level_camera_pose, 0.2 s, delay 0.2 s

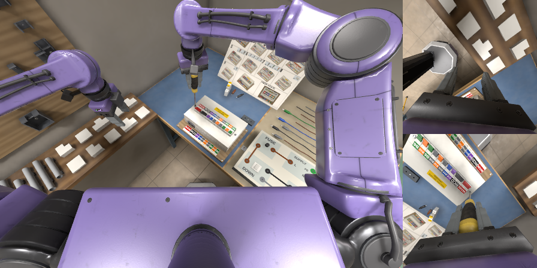R -29 396 421, 0 100 1, -96 0 -27, 30. L -302 431 288, 0 100 1, 0 -1 100, 56. Base. Head 0 64. Camera 618, 0 90 44, 100 0 0
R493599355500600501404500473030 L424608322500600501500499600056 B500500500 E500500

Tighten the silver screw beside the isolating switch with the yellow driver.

R493600356499600501400499498000
